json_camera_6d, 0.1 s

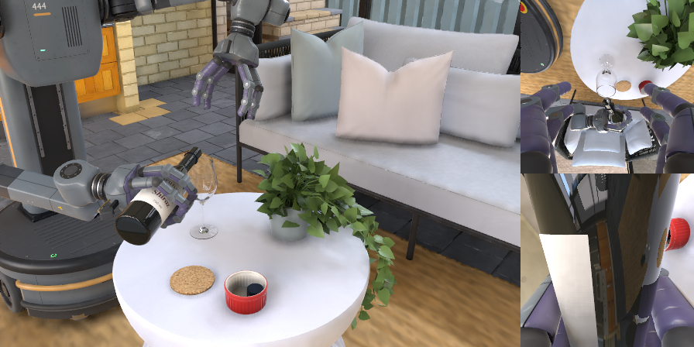R -149 54 973, 96 13 -26, 3 84 54, 0, tips 22 -7 172, 22 7 170, -22 7 170, -22 -7 170. L -90 -167 1185, -24 97 7, 83 24 -50, 119, tips 22 69 176, 22 -69 176, -22 -69 176, -22 70 176. Camera 1137, 0 -90 -43
{"right": {"position": [-0.149, 0.054, 0.973], "rotation": [-0.289, 0.528, -0.798, 0.032, 0.839, 0.544], "gripper": 0.000, "thumb": [0.022, -0.007, 0.172], "index": [0.022, 0.007, 0.170], "middle": [-0.022, 0.007, 0.170], "ring": [-0.022, -0.007, 0.170]}, "left": {"position": [-0.090, -0.167, 1.185], "rotation": [0.499, 0.060, 0.864, 0.833, 0.240, -0.498], "gripper": 0.119, "thumb": [0.022, 0.069, 0.176], "index": [0.022, -0.069, 0.176], "middle": [-0.022, -0.069, 0.176], "ring": [-0.022, 0.070, 0.176]}}

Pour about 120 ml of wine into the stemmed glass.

{"right": {"position": [-0.149, 0.051, 0.972], "rotation": [-0.291, 0.521, -0.803, 0.015, 0.841, 0.540], "gripper": 0.000, "thumb": [0.022, 0.011, 0.163], "index": [0.022, -0.017, 0.157], "middle": [-0.022, -0.017, 0.157], "ring": [-0.022, 0.017, 0.157]}, "left": {"position": [-0.090, -0.168, 1.185], "rotation": [0.500, 0.060, 0.864, 0.833, 0.239, -0.498], "gripper": 0.119, "thumb": [0.022, 0.069, 0.176], "index": [0.022, -0.069, 0.176], "middle": [-0.022, -0.070, 0.176], "ring": [-0.022, 0.070, 0.176]}}
